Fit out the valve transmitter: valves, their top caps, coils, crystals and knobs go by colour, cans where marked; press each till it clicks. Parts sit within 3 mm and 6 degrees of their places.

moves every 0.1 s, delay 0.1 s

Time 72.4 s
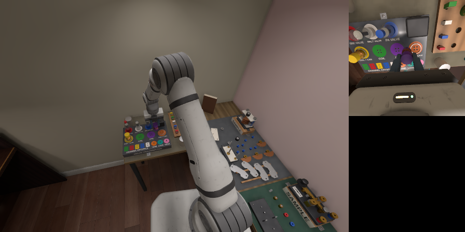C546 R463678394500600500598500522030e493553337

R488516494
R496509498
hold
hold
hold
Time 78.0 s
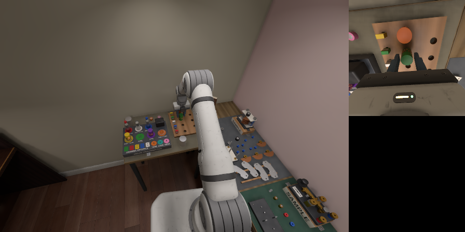C546 R511693431500600500598500522040e519575360

hold
R500499500500500500480
hold
hold
hold
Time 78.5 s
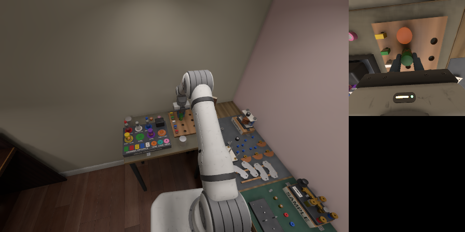C546 R511693431500600500598500522030e519575360

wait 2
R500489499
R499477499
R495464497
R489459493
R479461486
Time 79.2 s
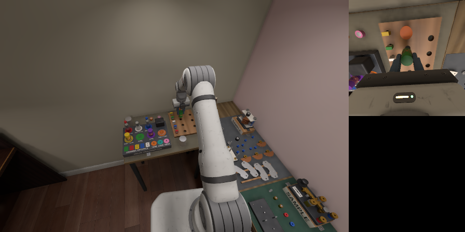C546 R508680430500600500598500522030e518566355

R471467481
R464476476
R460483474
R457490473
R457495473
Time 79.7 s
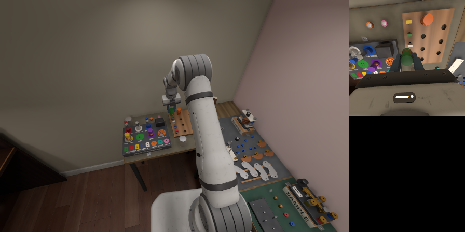C546 R489668417500600500598500522031e509555345

R457497473
R457498472
R457499472
R457500472
R457502473
